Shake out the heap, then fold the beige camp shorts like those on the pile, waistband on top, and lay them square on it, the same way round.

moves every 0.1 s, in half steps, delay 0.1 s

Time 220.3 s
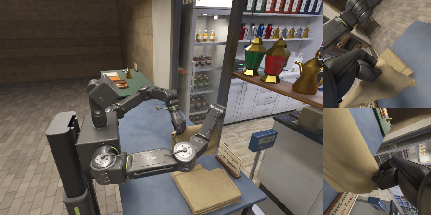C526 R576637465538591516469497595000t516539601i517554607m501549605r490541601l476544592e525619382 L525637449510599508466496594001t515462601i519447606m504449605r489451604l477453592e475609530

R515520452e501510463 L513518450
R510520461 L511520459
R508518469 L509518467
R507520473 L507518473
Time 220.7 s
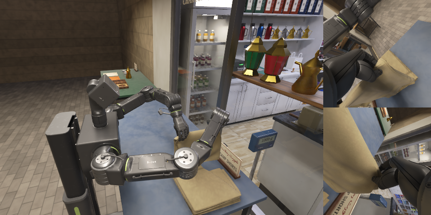C526 R579640458539591516469497595000t516539601i517554607m501549605r490542601l476544592e525621376 L528641442510599508467496594001t515462601i519447606m504449605r489451604l477453592e480609524

R506520477 L504518476
R505520481 L503520480
R502518484 L502520486
R500514492 L500514492
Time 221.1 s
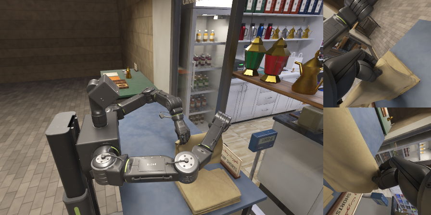C526 R580644454539591516470497595000t516539601i517554607m501549605r490542601l476544592e525623373 L529644438510599508467496594001t515462601i519447606m504449605r489451604l477453592e483610522

R499508496 L499508496
hold
hold
hold
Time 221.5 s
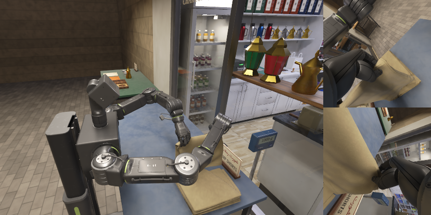C526 R580645453539591516469497595000t516539601i517554607m501549605r490541601l476544592e525625372 L529645437510599508467496594001t515462601i519447606m504449605r489451604l477453592e483611521

hold
hold
hold
hold
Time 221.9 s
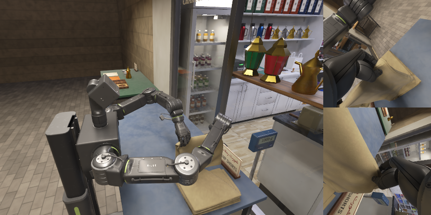C526 R580645453539591516469497595000t516539601i517554607m501549605r490541601l476544592e525625372 L529645437510599508467496594001t515462601i519447606m504449605r489451604l477453592e483611521

hold
hold
hold
hold
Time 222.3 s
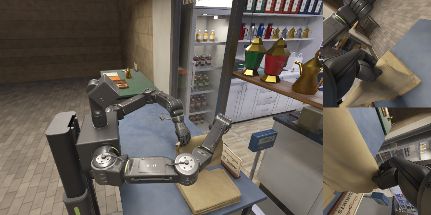C526 R580645453539591516469497595000t516539601i517554607m501549605r490541601l476544592e525625372 L529645437510599508467496594001t515462601i519447606m504449605r489451604l477453592e483611521

hold
hold
hold
hold
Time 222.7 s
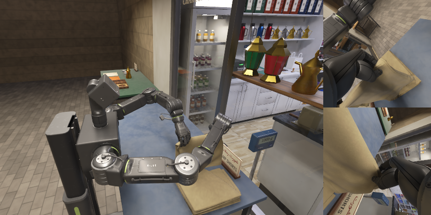C526 R580645453539591516469497595000t516539601i517554607m501549605r490541601l476544592e525625372 L529645437510599508467496594001t515462601i519447606m504449605r489451604l477453592e483611521

hold
hold
hold
hold
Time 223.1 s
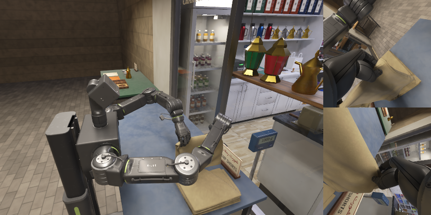C526 R580645453539591516469497595000t516539601i517554607m501549605r490541601l476544592e525625372 L529645437510599508467496594001t515462601i519447606m504449605r489451604l477453592e483611521

hold
hold
R500508492 L498508491
R503518482 L503518482
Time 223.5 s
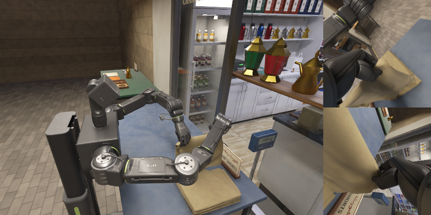C526 R580645453539591516469497595000t516539601i517554607m501549605r490541601l476544592e525625372 L529645437510599508467496594001t515462601i519447606m504449605r489451604l477453592e483611521

R507528473 L505526472
R511532468 L509530467
R511534466 L509534465
R509536465 L510538463
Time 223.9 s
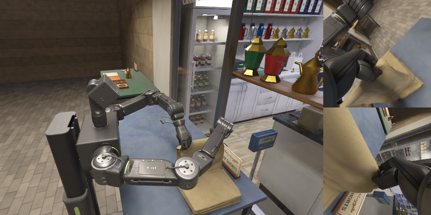C526 R582650449539591516469497595000t516539601i517554607m501549605r490541601l476544592e525627369 L531649434510599508467496594001t515462601i519447606m504449605r489451604l477453592e485612518

R510538463 L508540461
R510542461 L511542459e521514466
R513544458 L511544457
R514546456502500499500 L512548456
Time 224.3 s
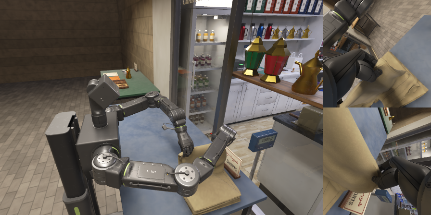C526 R583655444539591516469497595000t516539601i517554607m501549605r490541601l476544592e525631365 L533655429510599508467496594001t515462601i519447606m504449605r489451604l477453592e489614514

R514548454 L512550454
R515550452 L513552452502500501500
R515552452502500501500 L513552450
R515552452 L513552452
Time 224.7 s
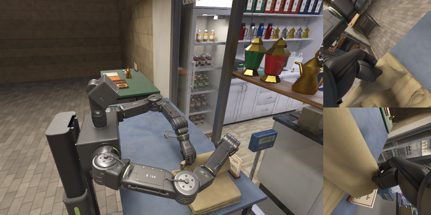C526 R586664436539590517469496595000t516539601i517554607m501549605r490541601l476544592e524635360 L535664421509599508467495594001t515462601i519447606m504449605r489451604l477453592e492617507

R511538466 L510538463
R506522479 L504522478501500498500
hold
hold
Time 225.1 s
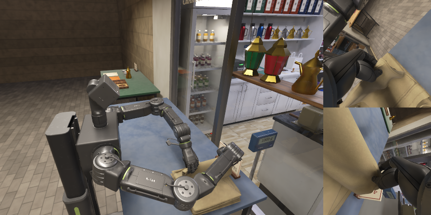C526 R588670431539591518469495595000t516539601i517554607m501549605r490541601l476544592e523639358 L538670415509599509467494594001t515462601i519447606m504449605r489451604l477453592e495621501

L496500501
hold
hold
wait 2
R502512486502498501500 L502512486502500501500
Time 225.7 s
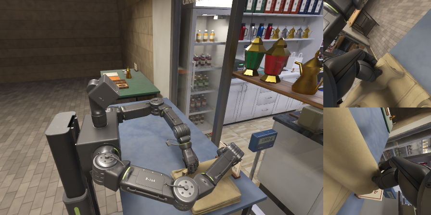C526 R588670431539591517469495595000t516539601i517554607m501549605r490541601l476544592e522639357 L538670415510599509467494594001t515462601i519447606m504449605r489451604l477453592e495621501

R508528471e496510493 L508528471504500501500
R511542457504498501500 L511542457506498502500
R515546452506498500500 L515546452506498502500
R515546452506498500500 L515546452506498502500
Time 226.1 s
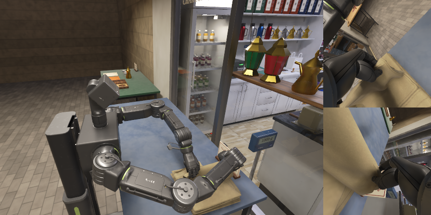C526 R590674427538591519468493595000t516539601i517554607m501549605r490541601l476544592e522641356 L539674411509599511467492594001t515462601i519447606m504449605r489451604l477453592e497623496

R512544456506498502500e497522497 L514544456e511542441
R511544457506498502500e498514499 L511544457506500502500e507554442
R511544459506498502500e498524506 L511544459506500500500e507558444
R513544460e497526510 L510544461506498500500e505550441
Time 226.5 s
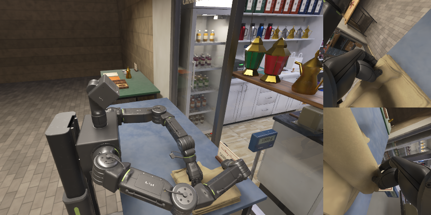C526 R592681419537590523467490594000t516539601i517554607m501549605r490541601l476544592e521644354 L541681404507599514467489594001t515462601i519447606m504449605r489451604l477453592e498628487

R510544461506498502500e499524512 L510544463506498500500
R509540465 L509540465506498502500
R508536469506498502500 L508538469
R507532475 L507534475504500501500
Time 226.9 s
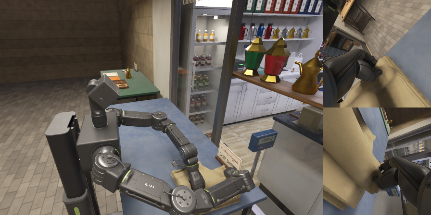C526 R594688413536590526466487593000t516539601i517554607m501549605r490541601l476544592e520647355 L543688398506598518467486593001t515462601i519447606m504449605r489451604l477453592e499635479

R505530481 L506532479e493530463
R504528485 L505528483e495532465
R503524488i499470486 L504526486e495530472
R500516492 L501518490t504468478r501509496e494524482
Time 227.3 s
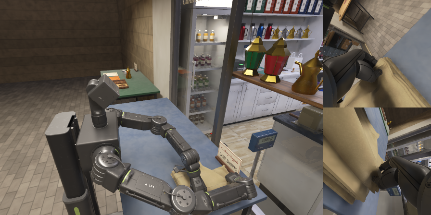C526 R595693410535589528465485593000t516539601i517554607m501549605r490541601l476544592e520649356 L545692395506598519467484593001t515462601i519447606m504449605r489451604l477453592e498639472

hold
R501508498498500499500 Ll500501499
Lm500513494
Ll500501500
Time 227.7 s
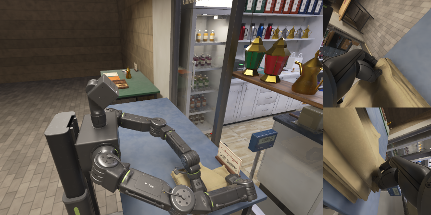C526 R595694409535589528465485593000t516540601i517554607m501549605r490541601l476544592e520650357 L545694393506598519467484593001t515462601i519447606m504449605r489453603l477453592e497641470

hold
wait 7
R501502498t503530479 L498504499
R503498497t502526484i499473488m503489495r500499499l500501500 L499500498t503473483i498524489m500511495r501505497l500499500
R504496493t499510495i500484494m503496497r499504500l500505500 L499498496t500489495i498514495m500506498r501500499l500496500
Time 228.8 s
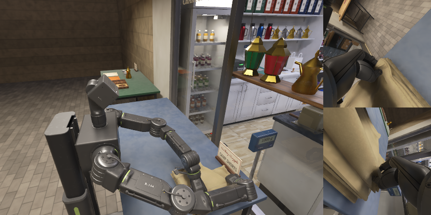C526 R595694409535589528465485592000t516540601i517554607m501549605r490541601l476544592e520650357 L545694393507598519467484593001t515462602i519447606m504449605r489453603l477454592e497641470

R504496491t496493502i500493498m502500499r499508501l500507500 L500496494t498506502i500504499m500501500r500496499l500495500
R503496490499502498500t495483503i499502498m502507499r500510500l500510500 L500494492496498499500t498517503i501496499m500494500r500492500l500491500
R503494490t495488503i500497499m501501500r500507501l500506500 L503494490494498498500t498512502i501501499m500499499r500496500l500496500
R501494488499502498500t496486501i500504499m501507500r500509500l500508500 L503494488493498496500t498514501i500495499m500494499r500493500l500493500
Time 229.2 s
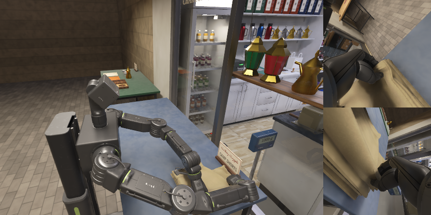C526 R596693408535589527465485593009t515531603i518553606m503552605r489549602l476551592e520649357 L546693392506598519467484593009t514469604i518447606m503448606r489449602l477448592e497641469

R504494486499502498500t499493500i500502499m500502500r500505500l501505500 L504494486493498496500i500498500m500499500r500497500l500497500
R505494483499504498500t500493500i500508499m500507500r500508500l501509500 L504494485493498496500t499513500i500493500m500493500r500493500l500492500
R507494481499504496500t501500500i500504500m500502500r500503500l500503500 L507494483493500496500t500508500i500497500m500497500r500497500l500496500
R508492479497506495500t501496500i500509500m500507500r500507500l500507500 L509492482491500496500t500511499i500493500m500493500r500493500l500492500
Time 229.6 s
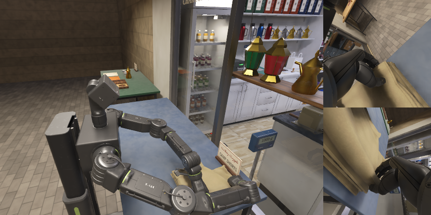C526 R598693405537589526467486593029t512518605i518560605m503559605r489559602l477561592e520649356 L547693389508599515465489593031t512485604i518441605m503441605r489441602l477440592e497641468

R510488476497506495500t501499500i500504500m500503500r500503500l500503500 L510488478487498495500t501500500i500497500m500497500r500497500l500496500
R511484474497508495500t500493500i500506500m500508500r500507500l500507500 L511486474487498495500t501502500i500493500m500492500r500492500l500492500
R513480473497508495500t500497500i500500501m500503500r500502500l500502500 L512482472486498492500t501499500m500495500r500495500l500495499
R512478476497508495500t500493500i500504500m500506500r500506500l500505500 L509478475486498492500t500502500i500494500m500494500r500494500l500495499
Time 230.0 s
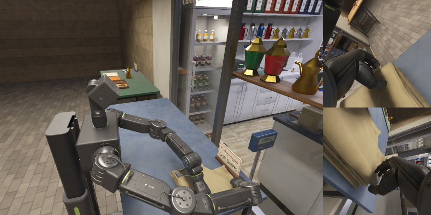C526 R600692402539589524469488594036t512516605i518566605m503564605r489564602l477566592e520648355 L549691386510599510465494593040t512489604i518436605m503436605r489436602l477433592e497642466

R509476480497508495500i500503500l500504500 L507476481487498493500i500497500
R503480488 L505482489491498494500
R500486494t500499500 L501488496495498497500
hold
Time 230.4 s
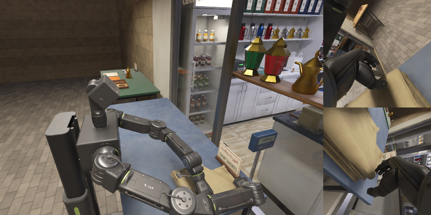C526 R602688398543588521473490596048t512509605i518570605m503569605r489570602l477571592e520647353 L551688382514599503464502593048t512491604i518431605m503430605r489430602l477429591e497642465

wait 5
R495498503 L495500503
R495500505
hold
R495498503
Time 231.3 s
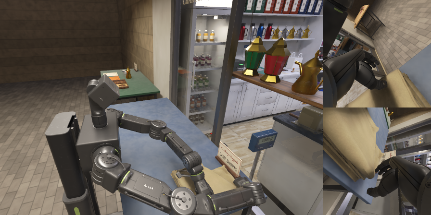C526 R602688398543588521473490596048t512509605i518570605m503569605r489570602l477571592e520646353 L550688382514599502463503593048t512491604i518431605m503430605r489430602l477429591e497642466

hold
hold
R496478501500502500500r500501500l500501500 L497478505
R494460498499504502500t500499500m500501500 L496460507500498500500t500501500i500499500l500499500
R492446498499506502500 L494444509500496500500
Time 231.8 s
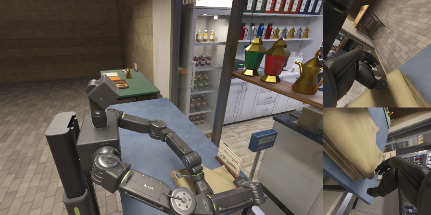C526 R602688398543588521473490596048t512509605i518570605m503569605r489570602l477572592e520646352 L550688382514599502463503593048t512491604i518431605m503430605r489430602l477429591e497642466

R491442496499506504500i500501500 L493440513m500499500r500499500
R491442494499506504500 L490444516500496500500
R490446491499508504500t500499500i500501500m500501500r500501500l500501500e500472484 L491448520498496499500t500501500i500499500m500499500l500499500e508470525
R488450489498510506500 L488454530498492499500
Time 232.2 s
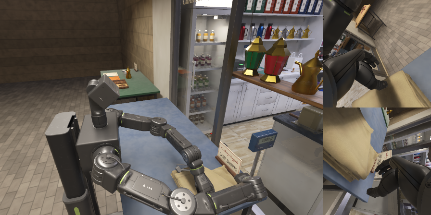C526 R601681397542589519476490597049t512508605i518570605m503570605r489571602l477572592e519643349 L550680383514599503462503592049t512492604i518430605m503430605r489429602l477428591e498637468

R486452484500514508500t500499500i500501500m500501500r500501500 L485458542496490499500t500501500i500499500m500499500r500499500
R480454480501518511500 L480460561496488499500
R476454475503520511500t500499500i500501500m500501500r500501500l500501500 L475462578496488501500t500501500i500499500m500499500r500499500
R473456470503520511500 L470464598496488501500e497472607
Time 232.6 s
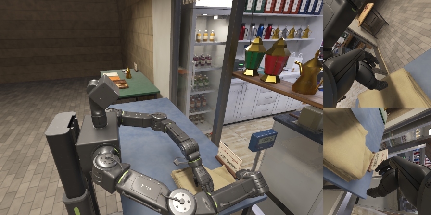C526 R600673395540590517482490598051t512508605i518571605m503571605r489571602l477573592e518639345 L548673388514599502458504591051t512492604i518429605m503429605r489429602l477427591e499633476

R470458465503518511500t500499500i500501500m500501500r500501500 L465468611496488501500t500501500i500499500m500499500r500499500l500499500e488472617
R469462461501518511500m500501500r500501500 L462472620496488501500t500501500
R467466460501518513500t500498500i500501500m500501500r500501500l501501500 L461476626495488503500t500501500i500499500m500499500r500499500l500499500
R465474460501520513500i500501500 L463482627497488503500t500501500
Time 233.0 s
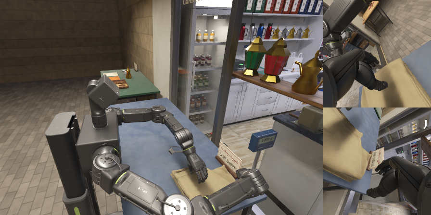C526 R596666389536592514494488599053t512507605i518572605m503572605r489573602l476575592e514637337 L544667404515599500451507587053t512493604i518428605m503428605r489428602l477426591e497629494

R465480462503520513500i500501500m500501500r500501500 L465488625498488501500t500501500i500499500m500499500r500499500l500499500
R465488462505520512500 L468492620496488501500
R466494464505520512500i500501500m500501500r500501500 L469496616494486500500t500501500i500499500m500499500r500499500l501501501e443508605
R464496464507520512500 L472498613491486502500l501501500e439506600
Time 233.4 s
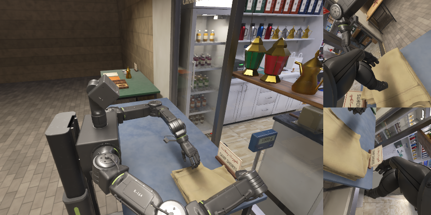C526 R591663384531594511505487599055t512505605i518573605m503573605r489573602l477574592e510636330 L539665421514599499446509584054t512494604i518427605m503427605r489427602l476425591e491630513

R464498466507518512500t500499500i500501500m500501500r500501500l499502499 L474500613491486502500t500501500i500499500m500499500r500499500l500499500
R462498465508518510500 L476502614491486502500t500501500
R462498465508518510500i500501500m500501500r500501500 L476502614491486502500t500501500i500499500m500499500r500499500
R462498465508520510500 L478504614489486501500t500501500
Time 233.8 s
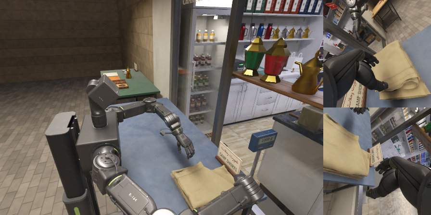C526 R586662378527596512516484597056t512505605i518574605m503574605r489574602l477574592e504636324 L535665439514599495440512579056t512495604i518426605m503426605r489426602l477424591e481631528

R460498465507520512500t500499500i500501500m500501500r500501500l500504499 L480504617489486501500t500501500i500499500m500499500r500499500
R460498465507520512500 L482508617489484501500
R458498464507518512500t500498500i500501500m500501500r500501500 L483508620492484500500t500501500i500499500m500499500r500499500l500499500
R458498464507518512500 L483510620492484500500e404504558
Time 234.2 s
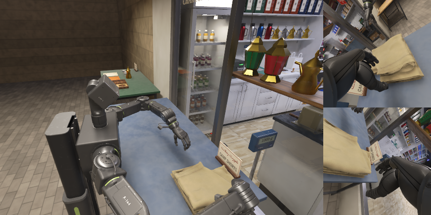C526 R579662372522597513529481594058t512504605i518575605m503575605r489575602l477576591e497635317 L532665458514598490434517573058t512496604i518425605m503425605r489425602l477423591e467634541

R457498466508518510500 L485510614492486500500
R469498475506514508500 L486508583
hold
L497502520
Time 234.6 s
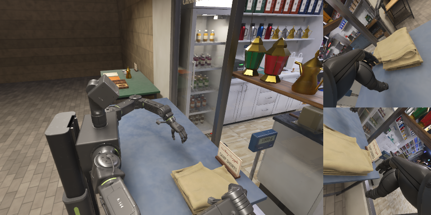C526 R573662366518597515539479590060t512503605i518575605m503575605r489576602l477577591e490634312 L530667475515598486428520566059t512496604i518425605m503425605r489424602l477423591e453634549

hold
R498498499
hold
hold
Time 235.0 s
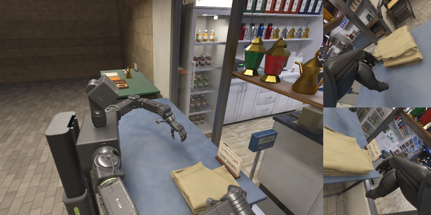C526 R573663366517597515540479589060t512503605i518575605m503575605r489576602l477577591e489633312 L530667478515598486428520566059t512496604i518425605m503425605r489424602l477423591e451634550

hold
hold
hold
hold
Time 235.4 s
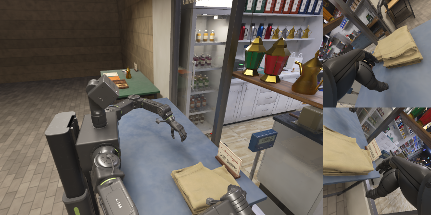C526 R573662366517597515540479589060t512503605i518575605m503575605r489576602l477577591e489633312 L530667478515598486428520566059t512496604i518425605m503425605r489424602l477423591e451634549

hold
hold
hold
hold
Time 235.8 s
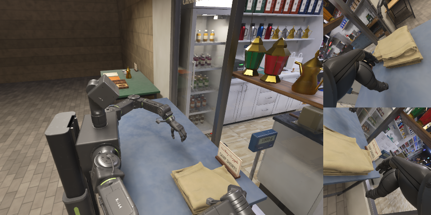C526 R573662366517597515540479589060t512503605i518575605m503575605r489576602l477577591e489633312 L530667478515598486428520566059t512496604i518425605m503425605r489424602l477423591e451634549

done
